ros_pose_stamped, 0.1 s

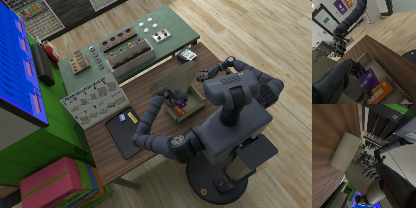R 517 -197 964, 73 63 -26, -65 76 0, 62, tips 15 8 124, 21 85 125, 4 85 125, -12 86 121, -27 88 109. L 430 23 928, -1 -1 -100, 11 99 -1, 50, tips 15 -11 124, 21 -76 125, 4 -76 126, -12 -76 122, -27 -73 110. Base. Camera -156 301 2111, 50 -9 -86, -49 -85 -19
right_pose: {position: {x: 0.5172, y: -0.1970, z: 0.9636}, orientation: {x: -0.274, y: 0.744, z: 0.213, w: 0.571}}
right_gripper: {position: 0.0622}
right_thumb: {thumb_x: 0.0146, thumb_y: 0.0079, thumb_z: 0.1245}
right_index: {index_x: 0.0211, index_y: 0.0852, index_z: 0.1252}
right_middle: {middle_x: 0.0037, middle_y: 0.0851, middle_z: 0.1255}
right_ring: {ring_x: -0.0124, ring_y: 0.0859, ring_z: 0.1212}
right_little: {little_x: -0.0274, little_y: 0.0880, little_z: 0.1093}
left_pose: {position: {x: 0.4299, y: 0.0232, z: 0.9280}, orientation: {x: -0.055, y: -0.998, z: 0.005, w: 0.004}}
left_gripper: {position: 0.0499}
left_thumb: {thumb_x: 0.0152, thumb_y: -0.0115, thumb_z: 0.1243}
left_index: {index_x: 0.0209, index_y: -0.0764, index_z: 0.1253}
left_middle: {middle_x: 0.0039, middle_y: -0.0762, middle_z: 0.1255}
left_ring: {ring_x: -0.0123, ring_y: -0.0761, ring_z: 0.1216}
left_little: {little_x: -0.0271, little_y: -0.0726, little_z: 0.1096}
base: {forward: 0.0000, left: 0.0000, turn_left: 0.000}

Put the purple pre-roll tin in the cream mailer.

right_pose: {position: {x: 0.5170, y: -0.1971, z: 0.9637}, orientation: {x: -0.274, y: 0.744, z: 0.214, w: 0.571}}
right_gripper: {position: 0.0625}
right_thumb: {thumb_x: 0.0146, thumb_y: 0.0078, thumb_z: 0.1245}
right_index: {index_x: 0.0211, index_y: 0.0854, index_z: 0.1252}
right_middle: {middle_x: 0.0037, middle_y: 0.0853, middle_z: 0.1255}
right_ring: {ring_x: -0.0124, ring_y: 0.0861, ring_z: 0.1212}
right_little: {little_x: -0.0274, little_y: 0.0875, little_z: 0.1092}
left_pose: {position: {x: 0.4358, y: -0.0420, z: 0.9169}, orientation: {x: 0.002, y: -1.000, z: 0.007, w: -0.002}}
left_gripper: {position: 0.0350}
left_thumb: {thumb_x: 0.0150, thumb_y: -0.0305, thumb_z: 0.1215}
left_index: {index_x: 0.0203, index_y: -0.0662, index_z: 0.1243}
left_middle: {middle_x: 0.0042, middle_y: -0.0700, middle_z: 0.1243}
left_ring: {ring_x: -0.0127, ring_y: -0.0739, ring_z: 0.1217}
left_little: {little_x: -0.0271, little_y: -0.0733, little_z: 0.1096}
base: {forward: 0.0001, left: 0.0000, turn_left: 0.000}
